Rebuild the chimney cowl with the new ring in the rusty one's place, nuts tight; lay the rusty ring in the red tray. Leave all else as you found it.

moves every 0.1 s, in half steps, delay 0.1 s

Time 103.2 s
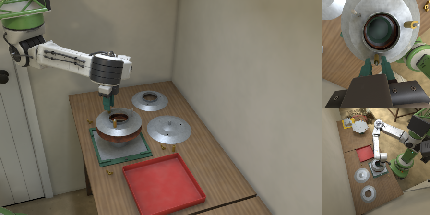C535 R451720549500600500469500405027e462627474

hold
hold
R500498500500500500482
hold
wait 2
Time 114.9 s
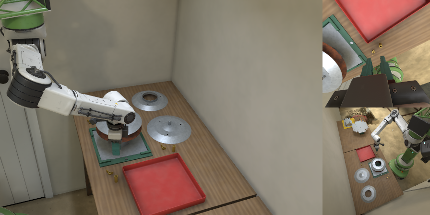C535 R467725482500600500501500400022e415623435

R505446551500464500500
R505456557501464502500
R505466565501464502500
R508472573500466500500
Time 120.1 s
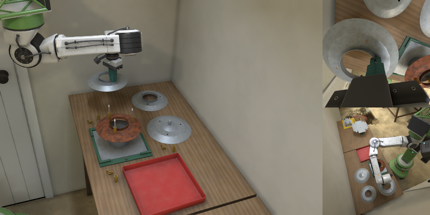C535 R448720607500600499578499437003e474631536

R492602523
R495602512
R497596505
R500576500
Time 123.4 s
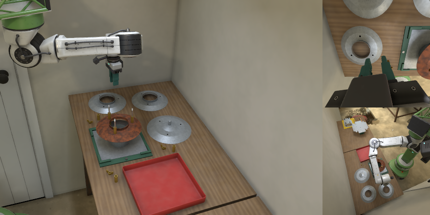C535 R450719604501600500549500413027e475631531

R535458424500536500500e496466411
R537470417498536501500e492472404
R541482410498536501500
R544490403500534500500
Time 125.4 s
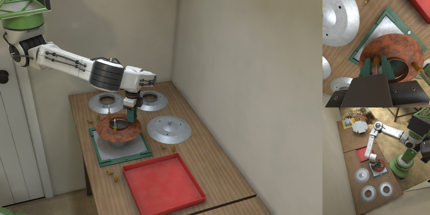C535 R478731544500600500468500405027e463633474

R500498500500500500482
hold
hold
hold
hold
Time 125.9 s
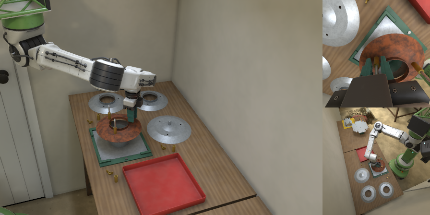C535 R478731544500600500468500405024e463633474

hold
hold
hold
R500480500
R500458500
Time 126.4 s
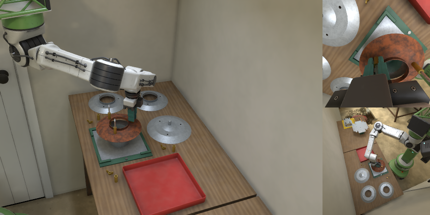C535 R478731544500600500468500405013e463633474

R500444500
R500442500
R498442501
R498442501
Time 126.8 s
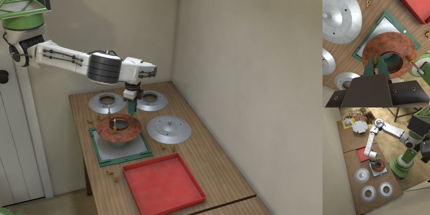C535 R478719544500600500468500405013e461626472

R501442502
R503444510
R510456539
R519470569
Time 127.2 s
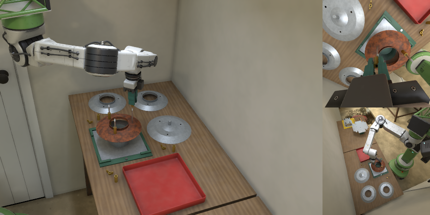C535 R478707546500600500468500405013e459618472

R524486593
R527500601
R527522601
R524542593
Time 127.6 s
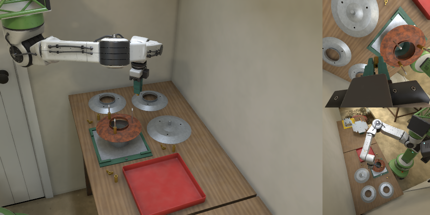C535 R484705566500600500468500405013e467618487

R520566578
R516586560
R511600543
R506606527
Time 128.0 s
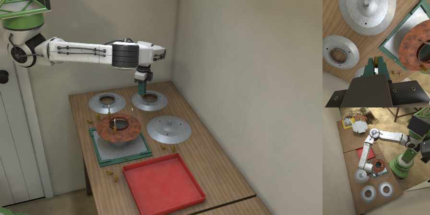C535 R487718580500600500468499405013e474629505

R505608517
R503606510
R501594504
R500580500
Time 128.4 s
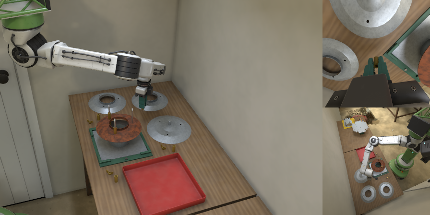C535 R488744585500600500468500405013e475645513

R500568500
R499556498
R500536500
R500518500500500500514
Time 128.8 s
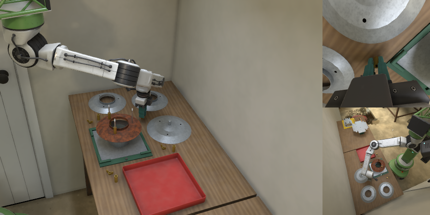C535 R489758585500600500468500405013e474655516

hold
hold
hold
hold
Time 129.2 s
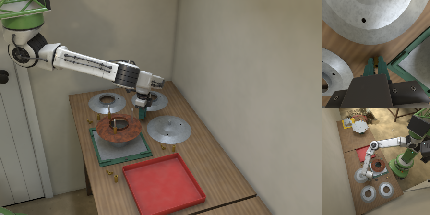C535 R489759585500600500468500405013e473656517

hold
hold
hold
R498476501
R498452501
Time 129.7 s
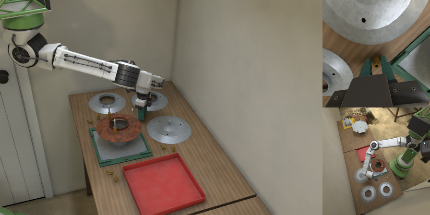C535 R488759585500600500468500405027e473656517

R499426498
R499408498
R496398495
R489396491
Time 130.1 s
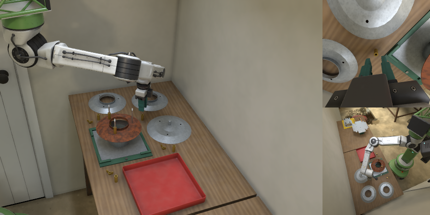C535 R488742585500600500468500405027e475646514

R483396484
R477398478
R464408465
R453420456
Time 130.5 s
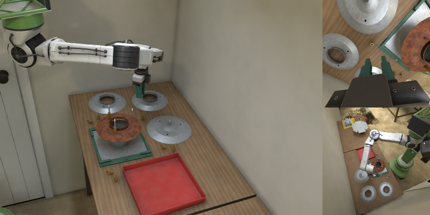C535 R484720581500600500468500405027e474631507

R439442443
R430464434
R424482429
R423494427
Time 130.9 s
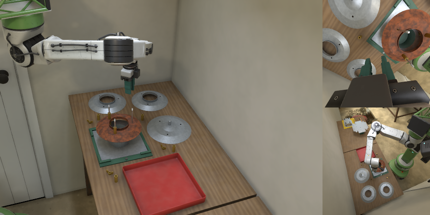C535 R471709568501600500468500405027e470619494

R423502425
R424508429
R439520443
R458534458
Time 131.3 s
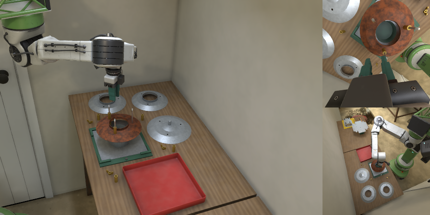C535 R455710553500600500468500405027e463615480

R477548480
R492556494
R500560500
R500560500
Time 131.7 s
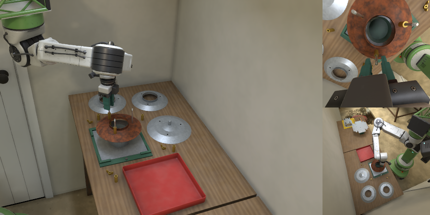C535 R451720549500600500468500405027e463620477

R500554500
R500544500
R500524500
hold
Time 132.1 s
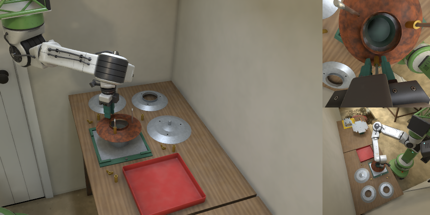C535 R451731549500600500468500405027e465629480

hold
R500498500500500500482
hold
hold
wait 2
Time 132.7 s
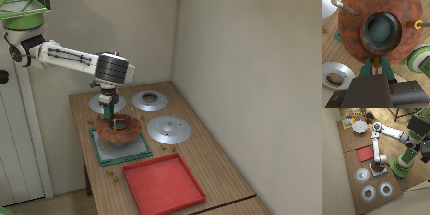C535 R451731549500600500468500405023e466630480

hold
hold
hold
R500478500
R500456500
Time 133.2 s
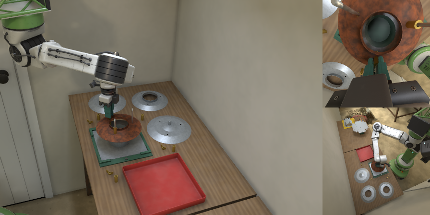C535 R451731549500600500468500405013e466630480

R499444498e488464489
R500442500
R500440500
R500440500
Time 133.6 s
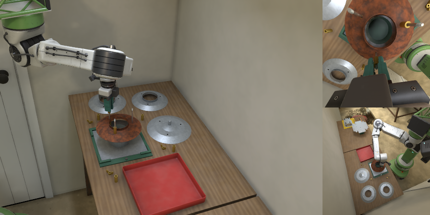C535 R451722549500600500468500405013e464622478

R497440503
R489444512
R469458535
R445474561
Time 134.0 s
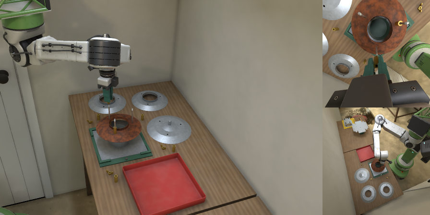C535 R450709549500600500468500405013e461613477

R432492577
R426508581
R426524581
R430540578
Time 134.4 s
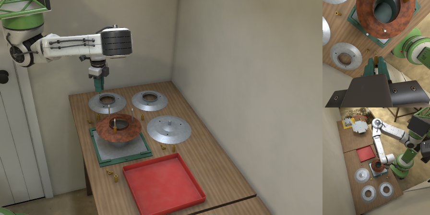C535 R436706564500600500468500405013e469613497

R438560569
R447576558
R458590546
R469600535
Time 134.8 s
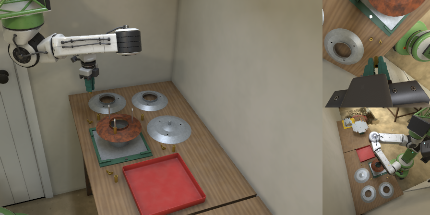C535 R423718579500600499468499405013e475626525

R480606523
R487606512
R494596506
R497584503
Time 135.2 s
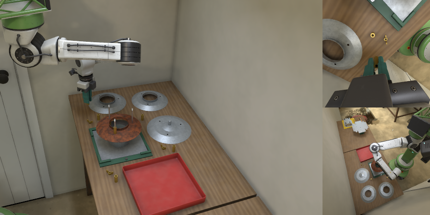C535 R418738585500600499468499405013e474644538

R500570500
R499556498
R499536498
R500518500500500500514
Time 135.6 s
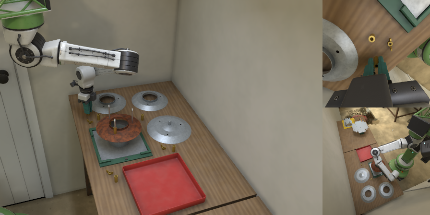C535 R417756585500600500468500405013e472655540

R500506500
hold
R500500500
hold
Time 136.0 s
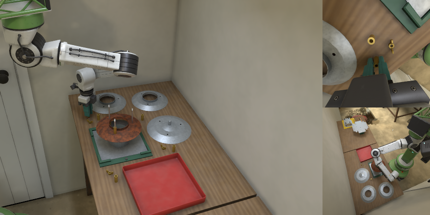C535 R417759585500600500468500405020e471657540

hold
hold
hold
R500474500
R500446500
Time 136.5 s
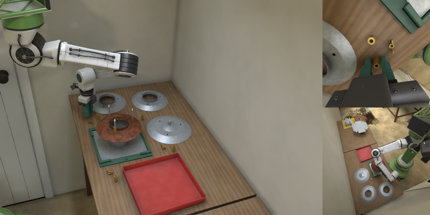C535 R417759585500600500468500405027e471657540

R501420498e512448486
R503402495e513434481
R507392489e513422473
R513390481
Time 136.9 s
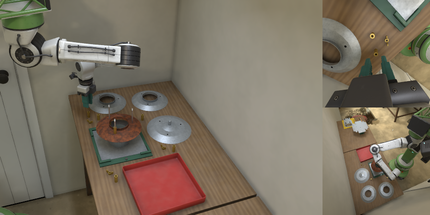C535 R418743585500600500468500405027e474646537

R522394468
R530402455500500500500
R540416440
R549430428
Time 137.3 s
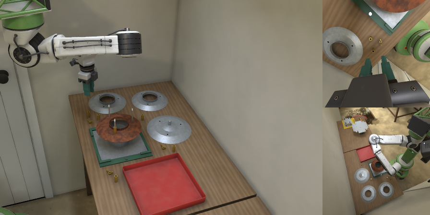C535 R423719577500600500468500405027e475628526

R556450418
R559466411
R562482408
R564494407
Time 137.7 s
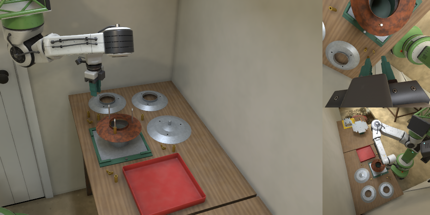C535 R434709562500600500468500405027e470613497

R565498405
R565500405e427502376
R565500405e423520384
R562504408e425516406
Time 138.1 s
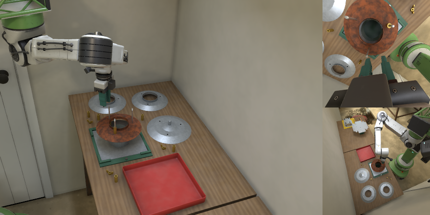C535 R449708539500600500468500405027e455610470

R555516418
R543530437
R524544463
R509556487
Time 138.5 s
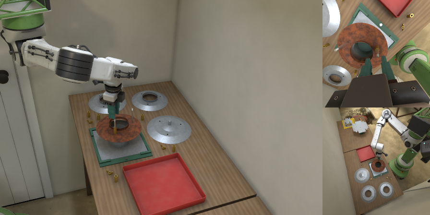C535 R460713523500600500468500405027e443614454

R502562499
R501564502
R500556500
R498546499
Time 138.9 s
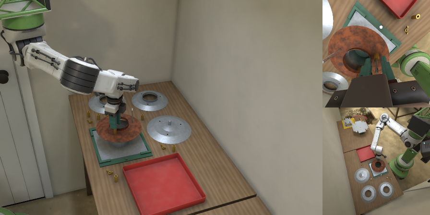C535 R461725523500600500468500405027e446623454

R498526501
R501508502
R500500500
R500500500500500500482
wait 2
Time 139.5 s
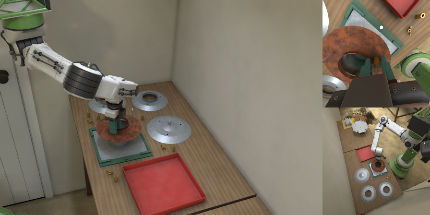C535 R461731523500600500468500405027e447628455

hold
hold
hold
hold
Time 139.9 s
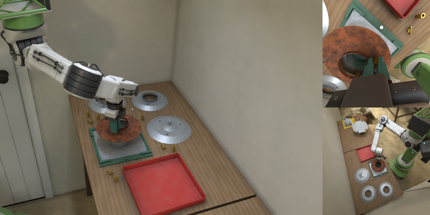C535 R461731523500600500468500405013e447628455

hold
R499478498
R499458498
R500446500
R501442502
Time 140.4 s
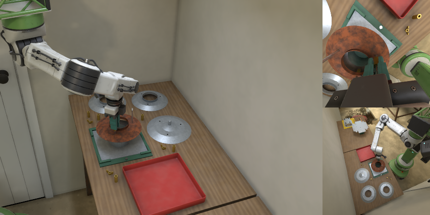C535 R461726523500600500468500405013e446624454

R500440500
R499442498
R502444499500502500500
R511446501500506500500
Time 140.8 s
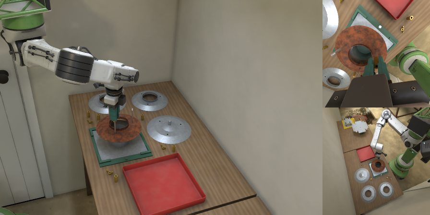C535 R461715523500600500468500405013e443615454

R539456497500516500500
R571470493500524500500
R594484492500528500500
R604494491500530500500
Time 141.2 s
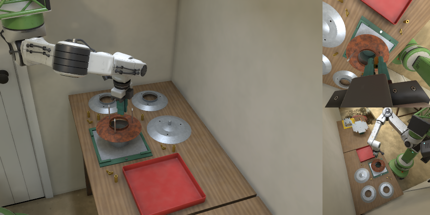C535 R471705522500600500456500410013e441609454

R608502490500532500500
R608508490499532498500
R602524492499532498500
R592546493499534498500
